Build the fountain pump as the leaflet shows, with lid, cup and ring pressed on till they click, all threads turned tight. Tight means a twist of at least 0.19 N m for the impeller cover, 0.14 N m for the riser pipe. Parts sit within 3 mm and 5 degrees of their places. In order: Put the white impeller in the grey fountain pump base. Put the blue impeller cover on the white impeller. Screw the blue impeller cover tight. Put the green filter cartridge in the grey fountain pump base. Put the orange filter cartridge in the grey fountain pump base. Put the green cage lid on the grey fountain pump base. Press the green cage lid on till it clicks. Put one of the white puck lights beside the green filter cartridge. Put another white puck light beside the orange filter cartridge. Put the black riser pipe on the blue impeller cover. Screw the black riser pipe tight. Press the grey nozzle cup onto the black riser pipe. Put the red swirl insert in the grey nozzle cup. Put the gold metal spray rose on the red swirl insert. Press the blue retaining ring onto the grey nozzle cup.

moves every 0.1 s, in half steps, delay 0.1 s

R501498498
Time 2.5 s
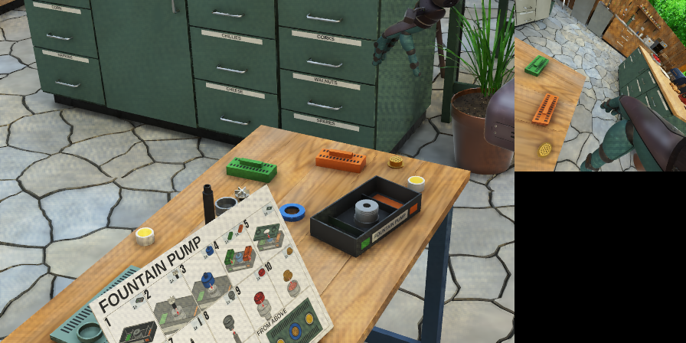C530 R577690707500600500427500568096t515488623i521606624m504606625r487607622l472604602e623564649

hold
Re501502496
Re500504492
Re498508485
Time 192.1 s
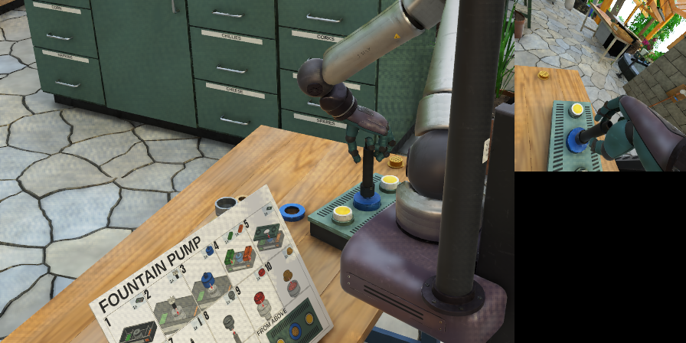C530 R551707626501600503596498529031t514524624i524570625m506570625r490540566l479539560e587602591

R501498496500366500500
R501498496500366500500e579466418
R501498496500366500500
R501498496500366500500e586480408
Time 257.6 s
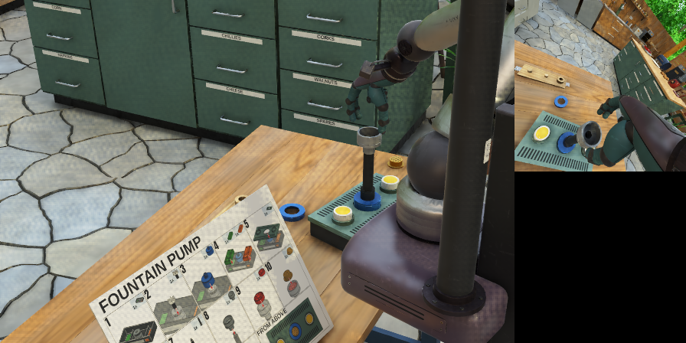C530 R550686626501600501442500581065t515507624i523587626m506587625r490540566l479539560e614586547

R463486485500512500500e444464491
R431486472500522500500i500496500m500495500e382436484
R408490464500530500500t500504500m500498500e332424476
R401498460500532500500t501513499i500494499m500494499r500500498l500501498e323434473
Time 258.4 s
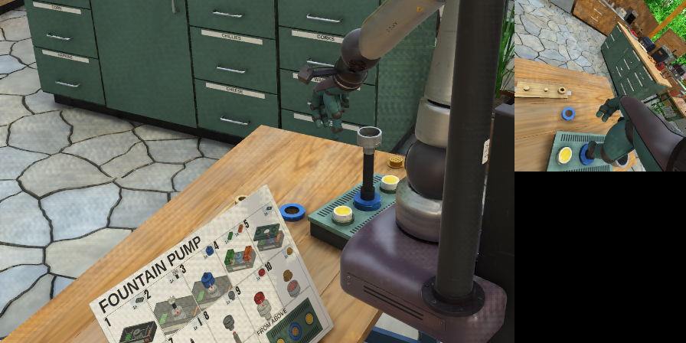C530 R527685617502600500465501594049t515516624i523580625m506579625r490540566l478540559e580572542

R390518461501536502500
R383524459501538502500
R381532456502540501500
R382538455502540501500
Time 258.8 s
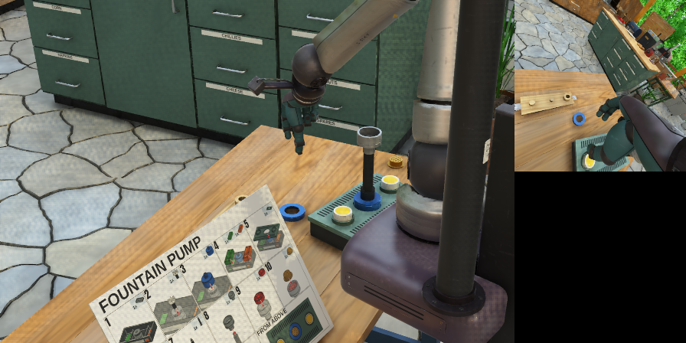C530 R509689610501600500485501599053t515513624i523581625m506581625r490540566l478540560e572574552

R384544453502540501500
R386550454501540502500
R390558455500540500500
R393564453500540500500
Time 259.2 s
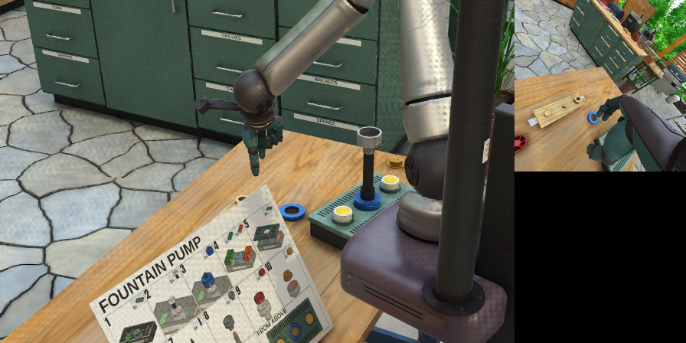C530 R489696602501600500509500600053t515513624i523581625m506581625r490540566l478540560e556583571

R400574457500540500500
R406582459502538501500
R417592464502538501500
R426600469501538502500
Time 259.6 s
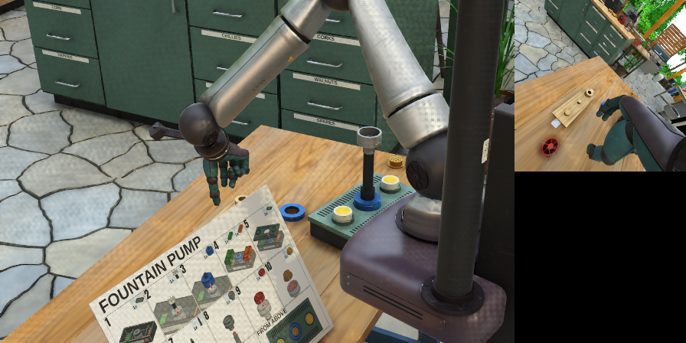C530 R472709595501600500532500595053t515513624i523581625m506581625r490540566l478540560e533597580

R441606475499538502500
R457606482499536502500
R474592489500524500500
R487572494
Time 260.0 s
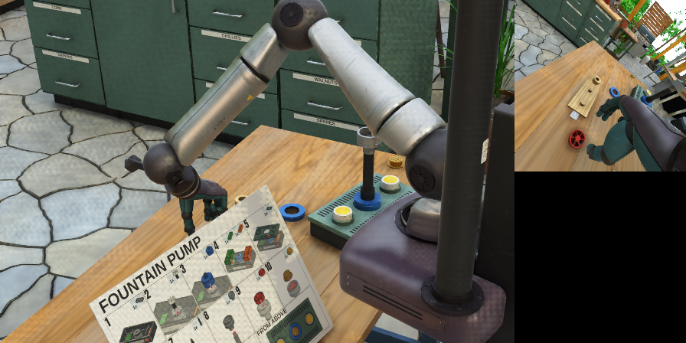C530 R461727591501600500552500586053t515513624i523581625m506581625r490540566l478540560e515615581

R495542496
R501520498499502502500
hold
R502500501
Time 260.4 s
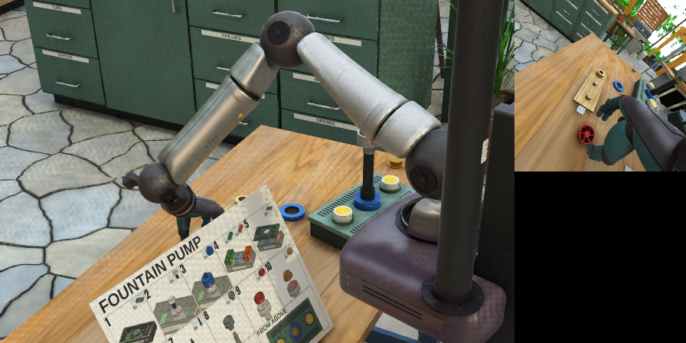C530 R460735590501600500555500584053t515513624i523581625m506581625r490540566l478540560e509623581

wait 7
R504498499
R506496500
hold
hold
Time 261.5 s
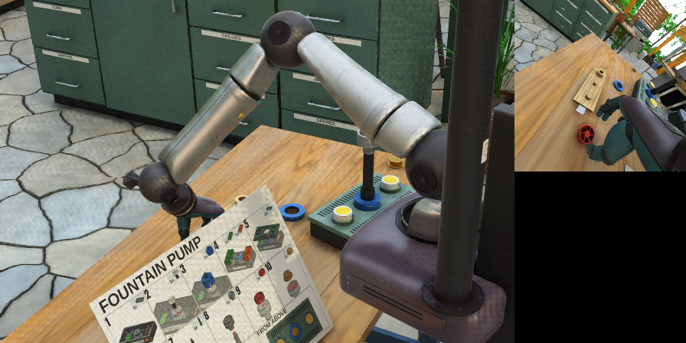C530 R460735590500600500555500584053t515513624i523581625m506581625r490540566l478540560e510623582

R502498501
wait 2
R502514501
R504530499
R504550499
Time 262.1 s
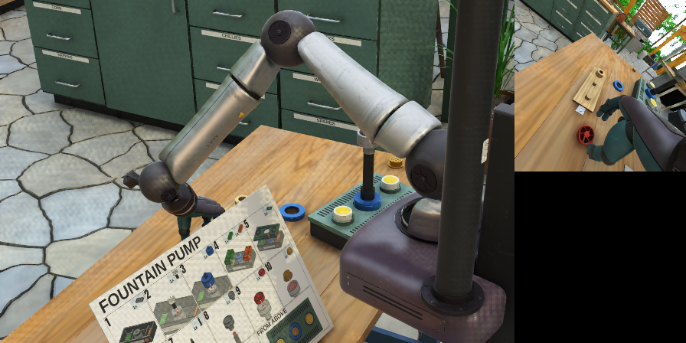C530 R460735591500600500555500584053t515513624i523581625m506581625r490540566l478540560e509623582

R504556499
R504552499
R504540499
R502522501502500501500
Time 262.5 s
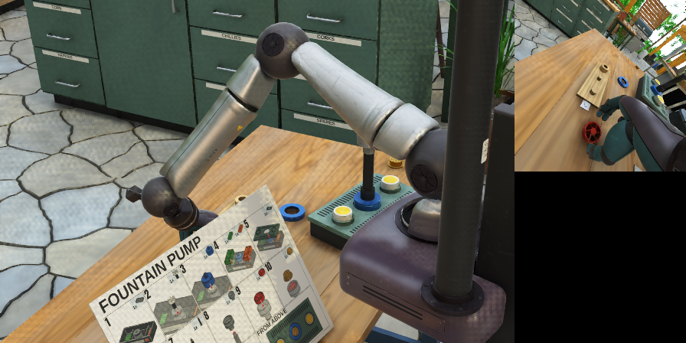C530 R461744590501600500555500584053t515513624i523581625m506581625r490540566l478540560e507629582

hold
R502502501
hold
hold
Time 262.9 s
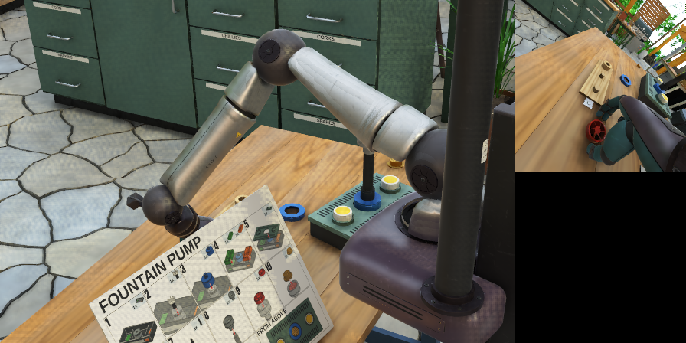C530 R461747591500600501555499584053t515513624i523581625m506581625r490540566l478540560e506631582

hold
Rt500506500i500495500m500495500
hold
Ri500495500m500495500
Rt500504500i500495500m500495500
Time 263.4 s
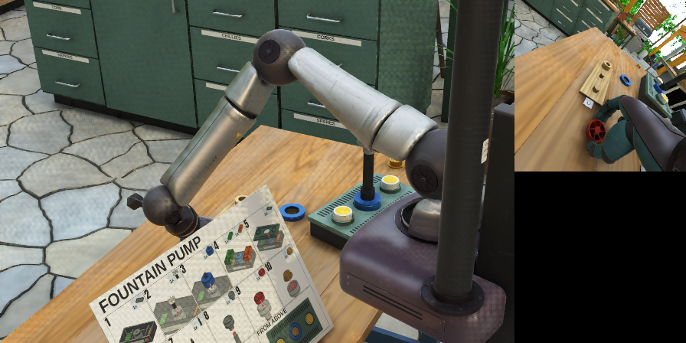C530 R461747591500600501555499584044t515518624i523577625m506577625r490540566l478540560e506631582

Ri500495500m500495500
Rt500503500i500495500m500495500
Rt500498500i500495500m500495500
Rt500502500i500498500m500499500
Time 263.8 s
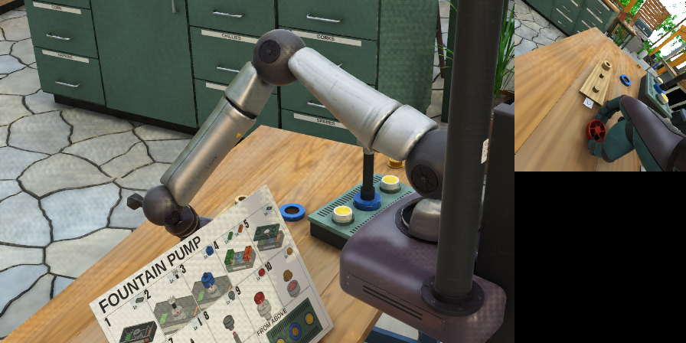C530 R461747591500600500555499584038t515519624i523572626m506572625r490540566l478540560e506631582

Rt500511499i500496499m500497499r500500498l501500498
Rt501519496i499494498m500495498r500500497
R502488499t502520496i499493498m500493498r500500497l501500497
R502468499t502519496i499490498m500490497r500500497
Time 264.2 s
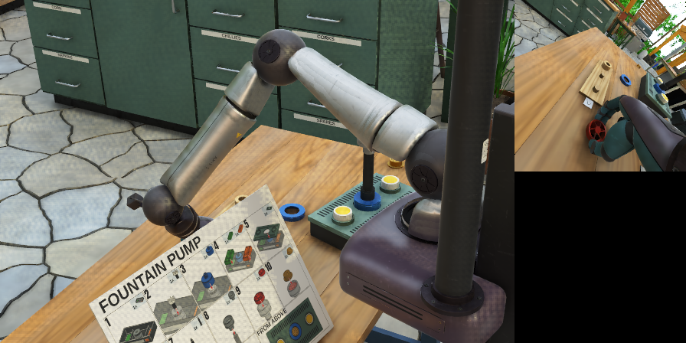C530 R461747591500600500555499584035t515521624i524571625m506572625r490540564l479540558e506631582

R502450501r500500497l501500498
R502442501r500500497l500500498
R502452501r500500497l500500498
R502470501
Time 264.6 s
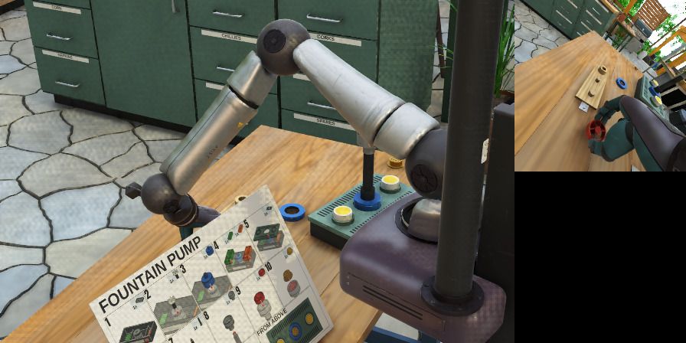C530 R461739590500600501555499584035t515521624i524570625m507571625r490540561l479540555e508626582

Rr500501497l500501498
hold
hold
Rr500499502l501499502
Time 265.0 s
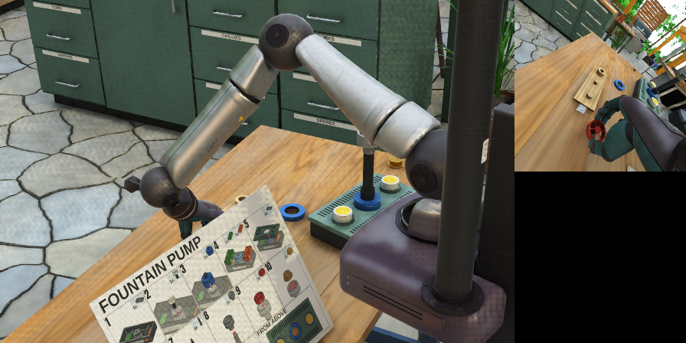C530 R461737591500600500555499584035t515521624i524570625m507571625r490541558l478541553e509624581

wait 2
Rr500498502l501499502
hold
Rl501499502
Rr500498502
hold
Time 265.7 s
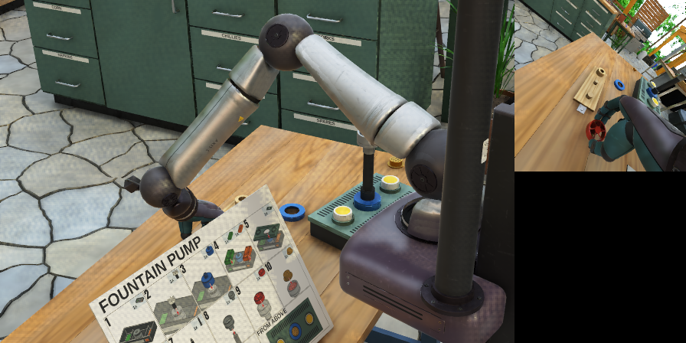C530 R461737591500600500555499584035t515521624i524570625m507571625r491537563l480538557e509624581

hold
R506482500
R510462503500498500500
R521432506500496500500
R532410511500494500500
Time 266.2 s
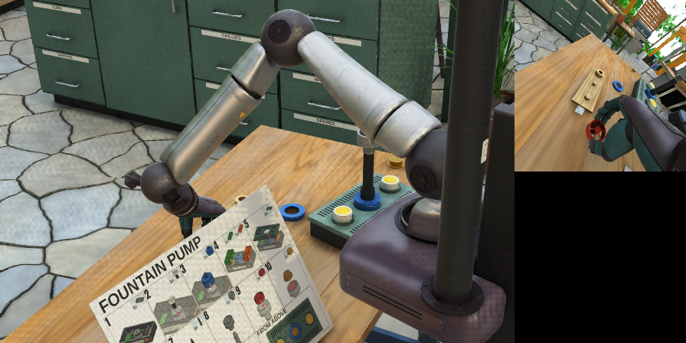C530 R461733591501600501554499584035t515521624i524570625m507571625r491536563l480538557e510622581

R551396518500494500500e574418504
R566392525500494500500
R579396528500494500500
R588402533500494500500
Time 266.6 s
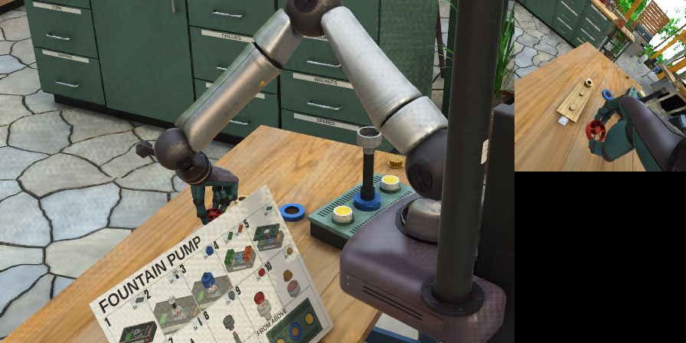C530 R469716594500600501551499586035t515521624i524570625m507571625r491536563l480538557e521609582

R598412536500494500500
R604418537501494498500
R610426539501492498500
R612432539499492498500
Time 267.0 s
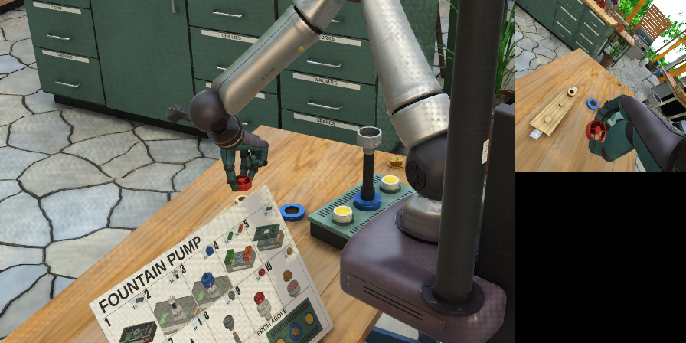C530 R486701600500600501548499588035t515521624i524570625m507571625r491536563l480538557e539594579

R615440541498494499500
R617446543500494500500
R621450544501494498500
R623454545501494498500
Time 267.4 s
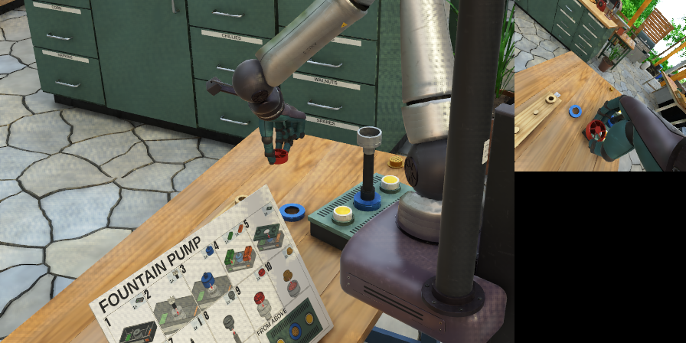C530 R505691608500600500544499590035t515521624i524570625m507571625r491536563l480538557e557582569

R623460543501494498500
R624466545501494498500
R625472543500494500500
R626476546502494501500
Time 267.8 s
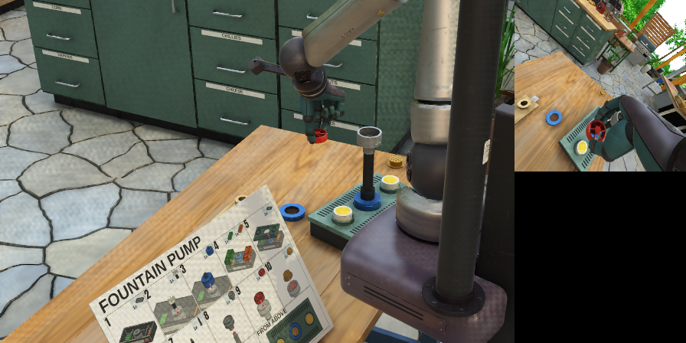C530 R525685616501600500541499591035t515521624i524570625m507571625r491536563l480538557e569574554

R623484543502494501500
R613492540502494499500
R589504531
R562512524e517502507
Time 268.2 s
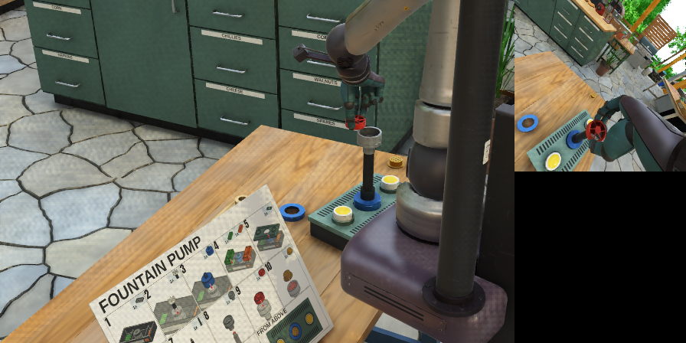C530 R545683623501600501537499593035t515521624i524570625m507571625r491536563l480538557e573571543

R534512512
R515508504500500500500
hold
hold
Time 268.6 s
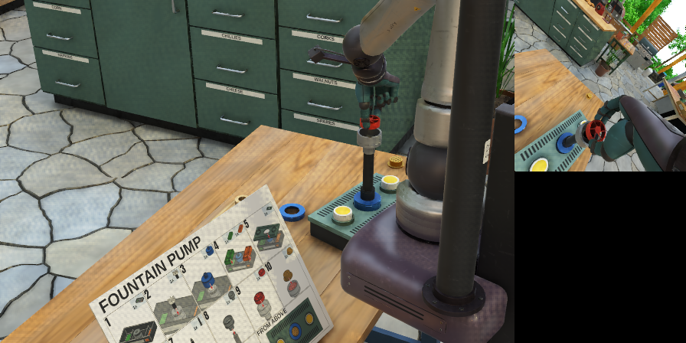C530 R551684626501600501537498593035t515521624i524570625m507571625r491536563l480538557e575572543

hold
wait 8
R498510499
R498518499
R498524499
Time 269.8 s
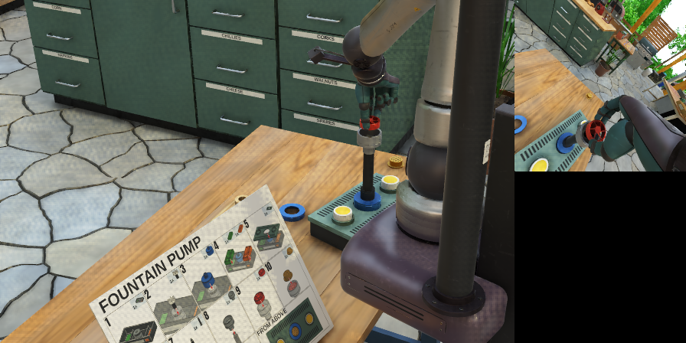C530 R551685626501600501537498593035t515521624i524570625m507571625r491536563l480538557e575572544

R500520500
R500516500
R502512499
R502508499
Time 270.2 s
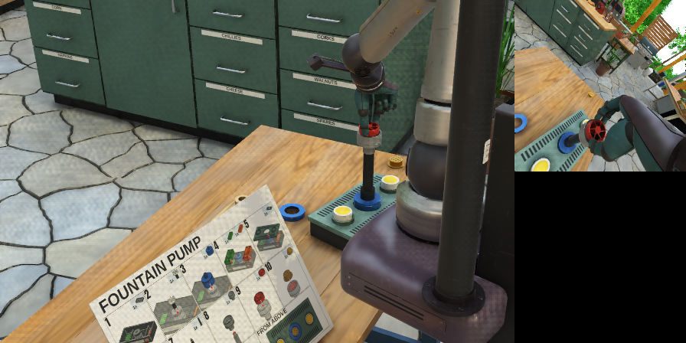C530 R551689626501600501537498593035t515521624i524570625m507571625r491536563l480538557e576573548

hold
hold
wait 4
Rt501509498i499495499m500495498r500499501l500499501
Rt500499500i500499500m500499500r500500499l500500501
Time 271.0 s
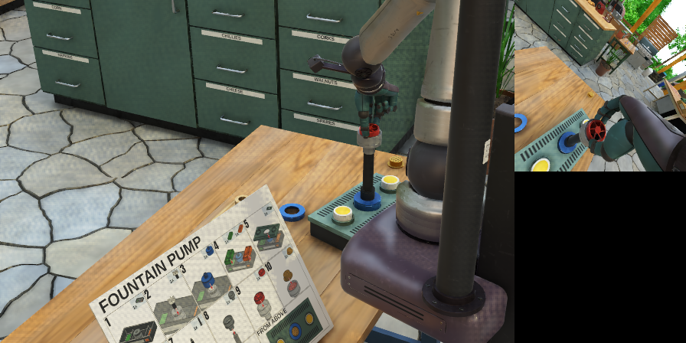C530 R551689626502600501537498593035t515521624i524570625m507571625r491536563l480538557e576573549

Rt500498500i500502500m500502500r500500499l500501500
Rt500497500i500505500m500505500r500501500l500501499
Rt500493500i500511500m500510500r500501501l500501500
Rt500492500i500509500m500511500l500500501
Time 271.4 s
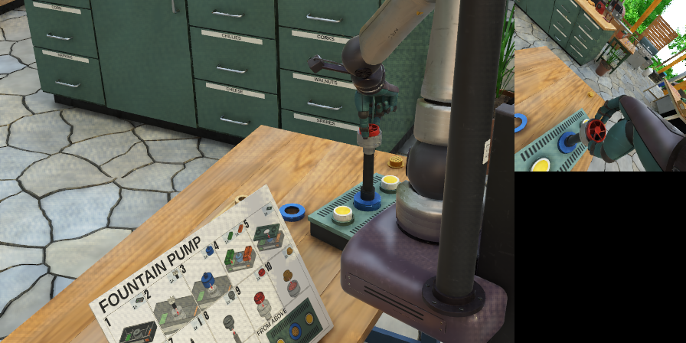C530 R551689626502600501537498593041t515518624i524574625m507574625r491536563l479539557e576573549

Rt500495500r500502500l500500502
Rt500499500i500501500m500502500r500502500
R500494500m500499500
R500484500r499501501
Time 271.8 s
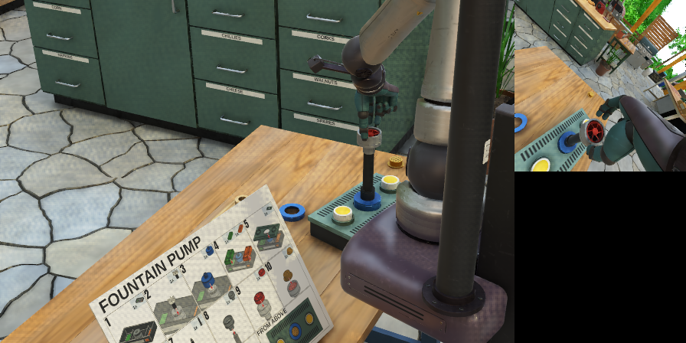C530 R551689626501600501537498593055t515512624i524581625m507583625r491538564l479539559e576573549

R501468498l500500501
R501452498
R501446498r500501501
R501450498r500501501
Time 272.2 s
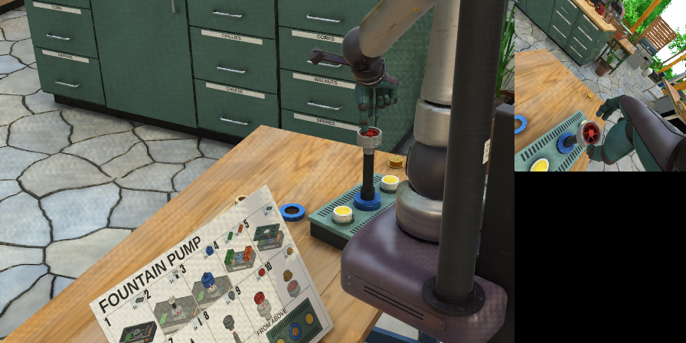C530 R551684626501600501537498593054t515512624i524581626m507582625r490539565l479539560e575572544

R502464499r500501501
hold
R502492501
R502498501498500499500
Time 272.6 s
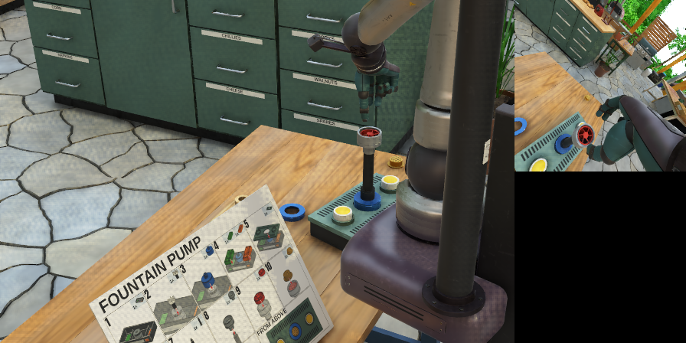C530 R551678626502600501537498593054t515512624i524581626m507582625r490540566l479539560e573571538

hold
hold
hold
hold
R508500515t500505500i500495500m500495500
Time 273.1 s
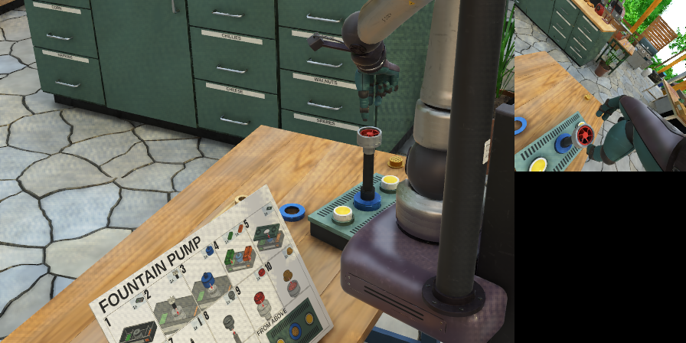C530 R551678626502600500537499593054t515512624i524581626m507582625r490540566l479539560e573571538

R517502536
R529508566499500502500t500501500i500499500m500499500
R537516589t500505500i499497500m500498500l500500499
R545526606t500499500i500499500m499500500l500501500
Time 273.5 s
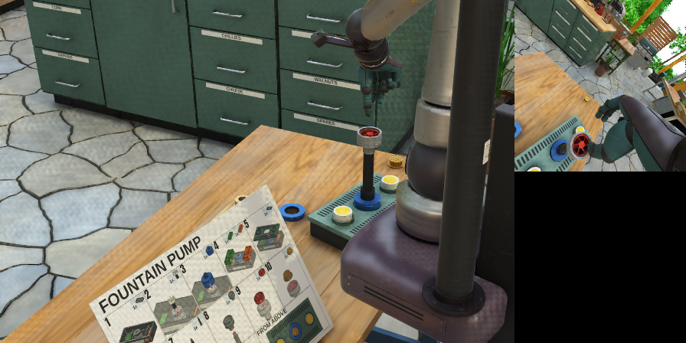C530 R554679633501600500537499593047t515516624i524577626m507578625r490540566l479539560e575571543

R549534615t500507499i500495499m499496499r500500499l500500499
R551542616t500499500i500501500m500499500r500500501l501500500
R549548615
R548556611t500498500r500500501
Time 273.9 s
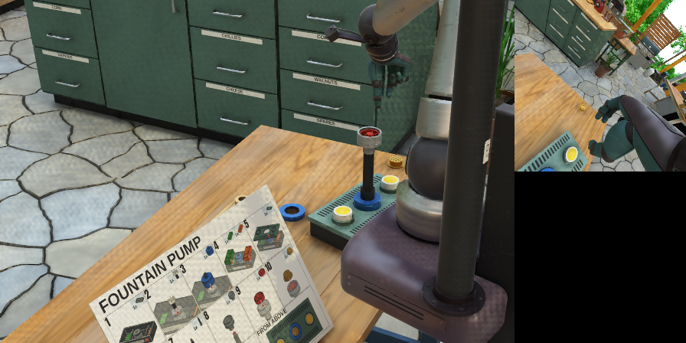C530 R561685652501600499537500593041t515519624i524575625m506576625r490540566l479539559e583578560

R547564609502500501500t500499500
R544572602
R542580597
R539588590
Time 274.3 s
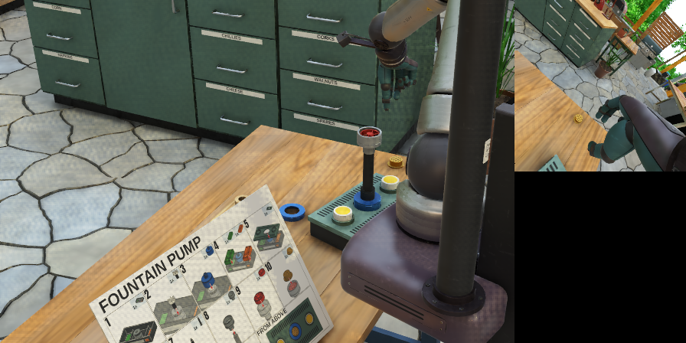C530 R569696671501600499537500593044t515517624i524576626m506576625r490540566l479539559e589589577

R535596582
R530604573
R526610561502500501500
R518612547
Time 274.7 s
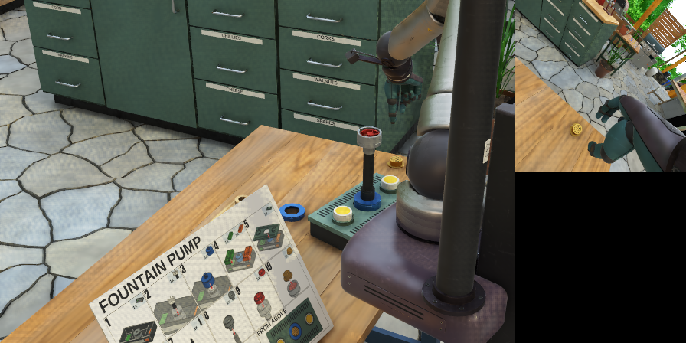C530 R575713685501600499537500593044t515517624i524576626m506576625r490540566l479539559e591604592

R514610533
R507590519
R504566509
R501536502502500501500
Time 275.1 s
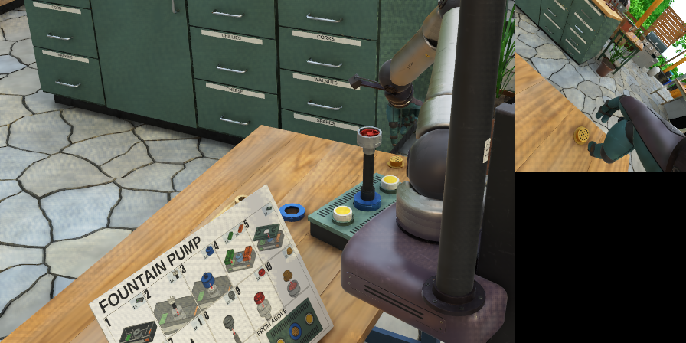C530 R577731691500600500537500593044t515517624i524576626m506576625r490540566l479539559e591619601

R500516500
hold
hold
hold
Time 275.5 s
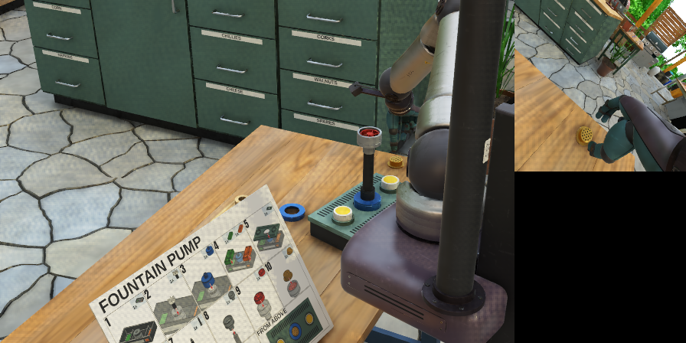C530 R577734692500600500537500593044t515517624i524576626m506576625r490540566l479539559e590622603

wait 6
R499496496
hold
hold
hold
R499514496
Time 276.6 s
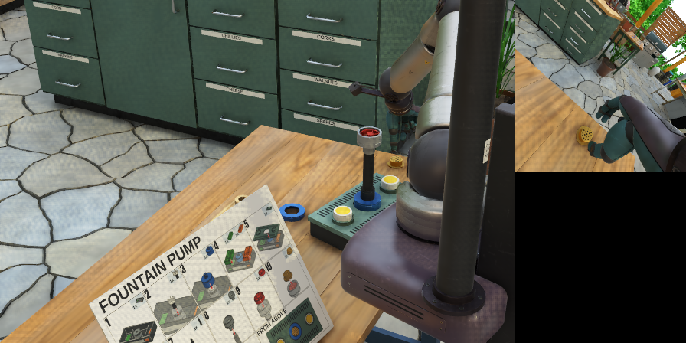C530 R577734691500600500537500593044t515517624i524576626m506576625r490540566l479539559e590622603

R499530496
R499550496
R499556496e501542517
R501552496e500538515
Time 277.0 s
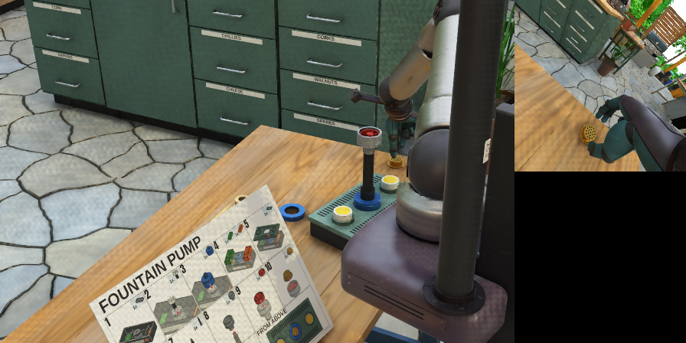C530 R577740691500600500537500593044t515517624i524576626m506576625r490540566l479539559e589624604

R501538498500500500500
R501522498
hold
hold
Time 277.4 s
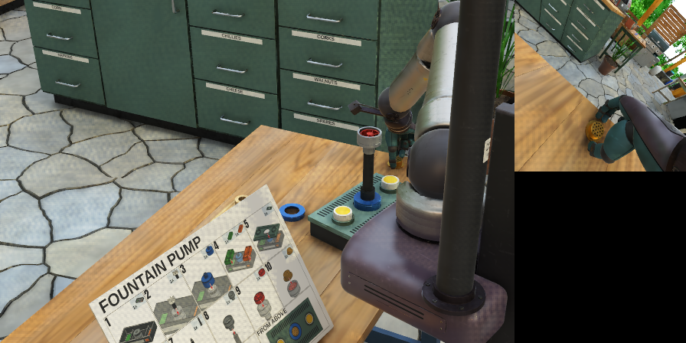C530 R577746691500600500537500593044t515517624i524576626m506576625r490540566l479539559e589630607

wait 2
Rt500505500i500495500m500496500
hold
Rt500505500i500495500m500496500
Rt500504500i500494500m500496500
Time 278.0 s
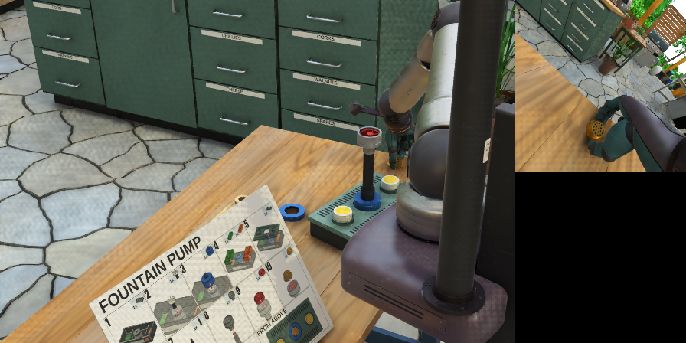C530 R577747691500600500537500593038t515520624i524573626m506573625r490540566l479539559e589630607

Rt500504500i500494500m500496500
Rt500504500i500494500m500496500
Rt500504500i500494500m500496500
Rt500499500i500499500m500496501
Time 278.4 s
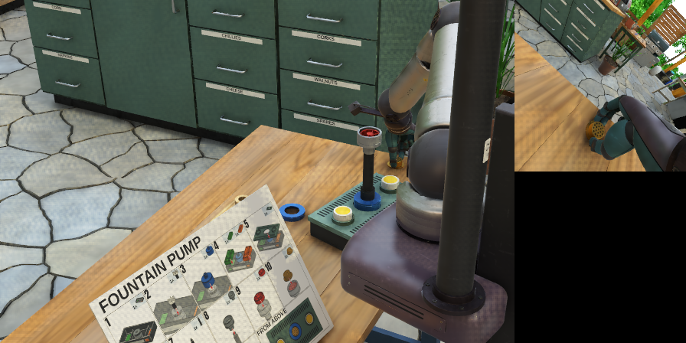C530 R577747691500600500537500593028t515524624i524567626m506569625r490540566l479539559e589630607

Rm500496501
Rt500505499i500495499m500499500
Rt501515497i499491498m500497498r500500498l500500498
Rt501519496i499490498m500495497r500500497l500500497
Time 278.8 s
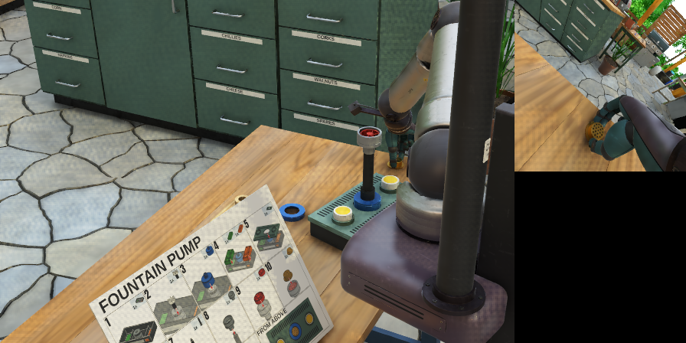C530 R577746691500600500537500593027t515523625i524565626m506566626r490540566l479539559e589630607

R501486498r500500497
R501466498i498490497m499493497r500500497l501500497
R501450498t503517496r500500497
R501442498r500500497l501501498
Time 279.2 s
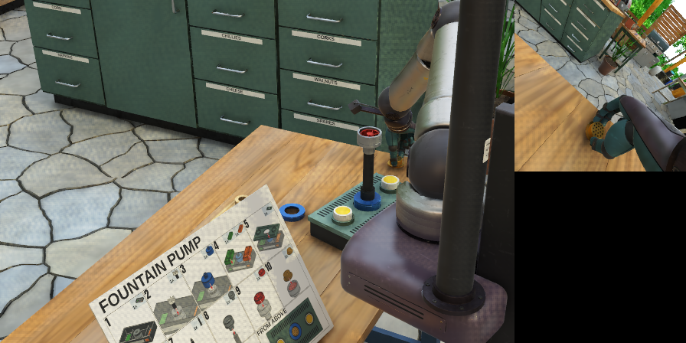C530 R577745691500600500537500593024t514526625i524565626m506566625r490540563l479539556e589629606

R501452498m500494498r500500497l500500498
R501468498
Rr500501497l500500498
hold
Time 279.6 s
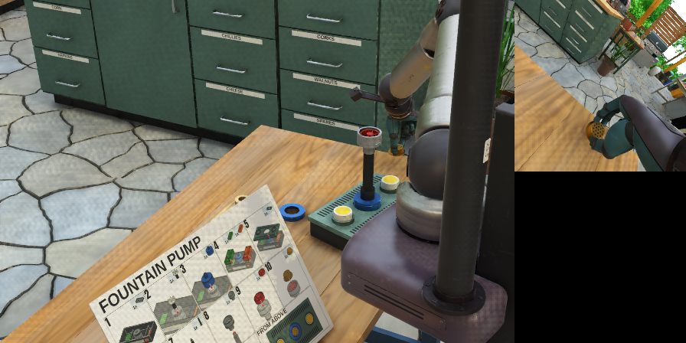C530 R577737691500600500537500593024t515526625i524565626m506566625r490540560l479539554e590624604

hold
Rr499499503l501500503
hold
hold
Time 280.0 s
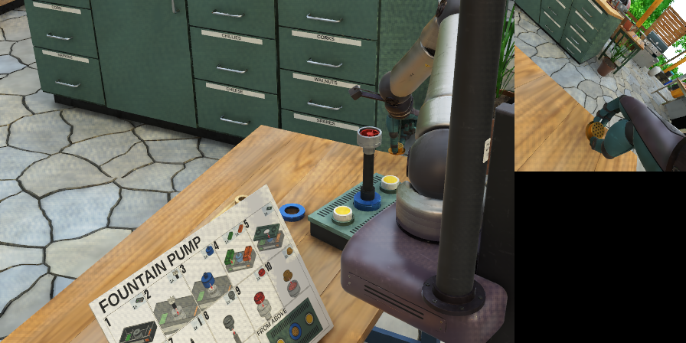C530 R577736691500600500537500593024t515526625i524565626m506566625r490540559l479539554e590623604

Rr500498502l501499502
hold
hold
Rr500498501l502499502
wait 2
R499482496
R498460491
